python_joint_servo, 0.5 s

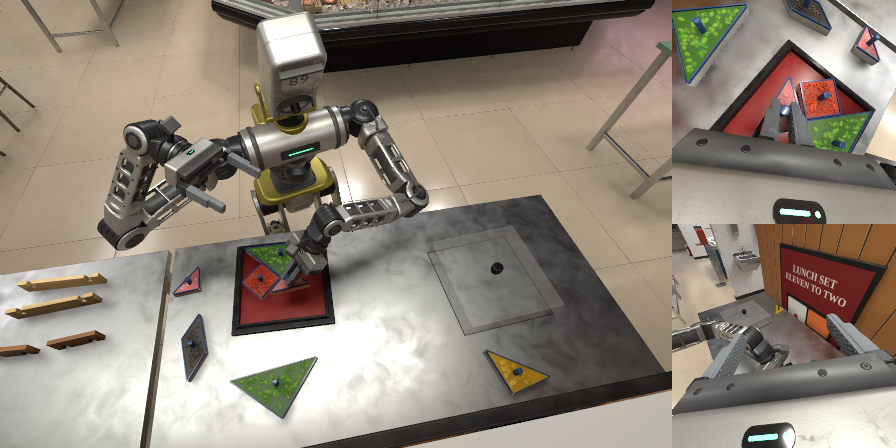R joints 74 64 -5 131 -80 79 16, 342 -193 1307, 72 64 -26, 69 -70 20, 110. L joints 71 8 -68 100 -110 71 6, 399 -154 988, 11 -63 -77, -98 -18 1, 13. Torso joints 388. Base. Camera 811 -177 1782, -54 22 -81, 39 92 -1
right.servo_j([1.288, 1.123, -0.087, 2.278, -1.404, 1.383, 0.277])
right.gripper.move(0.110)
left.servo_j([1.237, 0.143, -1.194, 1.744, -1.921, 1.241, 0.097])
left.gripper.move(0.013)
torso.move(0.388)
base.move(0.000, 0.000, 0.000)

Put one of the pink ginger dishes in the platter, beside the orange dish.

right.servo_j([1.286, 1.123, -0.085, 2.278, -1.403, 1.382, 0.276])
left.servo_j([1.185, 0.076, -1.253, 1.666, -1.914, 1.178, -0.037])
left.gripper.move(0.000)
